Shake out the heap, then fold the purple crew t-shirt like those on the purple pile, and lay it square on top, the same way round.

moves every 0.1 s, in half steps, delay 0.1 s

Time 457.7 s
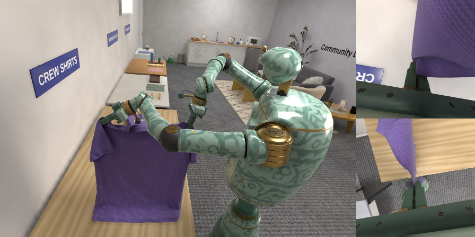C528 R522624462479598498488500599002e565555525 L423622455414551491510500401002e504596394

R497552554500500497500 L497550554499504508500
R498554556500502497500 L498552556500504507500
R498554556500502497500 L496552557500504507500
R497550551500500497500 L496548552500502507500
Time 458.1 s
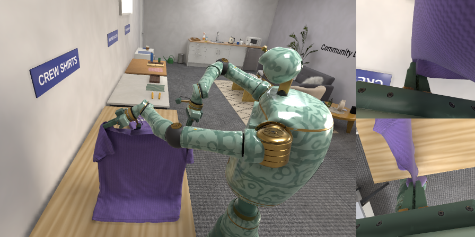C528 R522635474481598498489500599002e567563534 L422634467412547493508500400002e508601407

R499530530500500497500 L499528533
R501510512 L501508512500502503500
hold
hold
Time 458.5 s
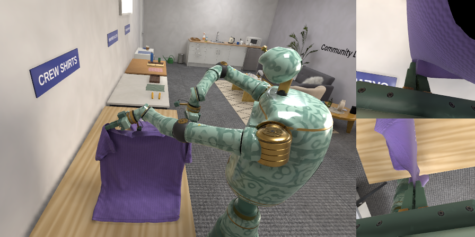C528 R521641480483599498488500599002e569569539 L422640473410544494507499400002e515603420

hold
hold
hold
hold
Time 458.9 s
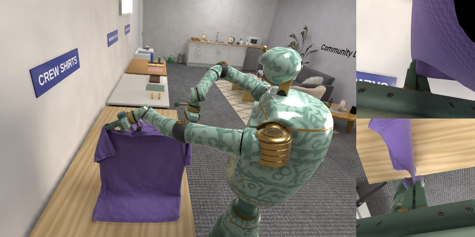C528 R521641480483599498488500599002e569569539 L421640473411544494507499400002e515603419

hold
hold
hold
hold
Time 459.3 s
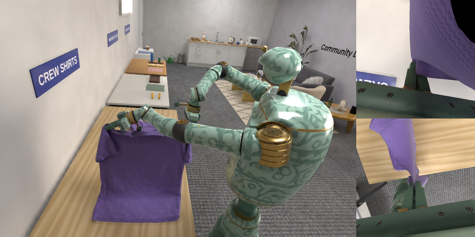C528 R521641479483599498488500599002e569569539 L421640472411544494507500400002e515603419

hold
hold
hold
hold
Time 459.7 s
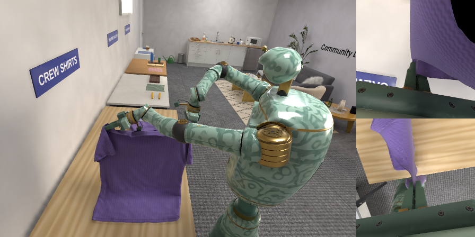C528 R521641479483599498488500599002e569569539 L421640472411544494507500400002e515603419

hold
hold
L502498499
R502498496
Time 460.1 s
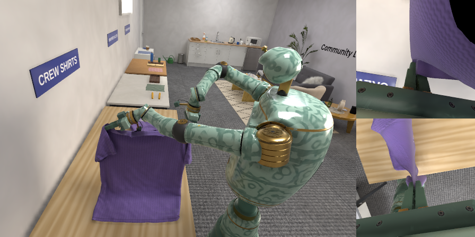C528 R521641479483599498488500599002e569569539 L421640473411544494507500400002e515603419

L502498496 B501499500
R503498493 L503500493 B502497500
R503500493 L501500492 B502496500
R503500490 L503500490 B503496500
